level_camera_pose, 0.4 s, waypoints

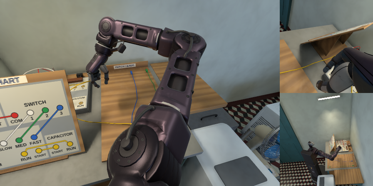R -152 311 399, 12 99 -4, -83 8 -56, 11, tips 13 22 104, 13 56 105, 6 37 62, -9 34 55, -18 33 50. Base. Head -80 42. Camera 484, 0 67 74, 100 0 0
R462578350512599496417508444011t500500500i500500500m500500500r500500500l500500500 B500500500 E500500

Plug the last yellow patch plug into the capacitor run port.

R480590346535593494447515417012t501500500l500500499
